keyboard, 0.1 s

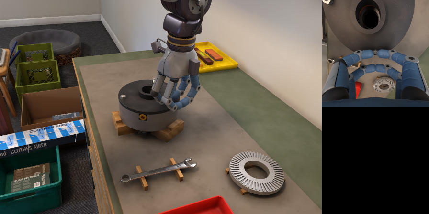R 51 375 565, -1 100 0, 74 1 67, 7, tips 19 -11 131, 18 12 131, -18 6 130, -18 -6 130. Base. Camera 483, 2 56 83, 100 -4 0

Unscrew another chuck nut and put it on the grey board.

> d2 w3 q13 x7 thumb 0 1 0 index 0 -1 -1 middle 0 -1 -1 ring 0 1 -1
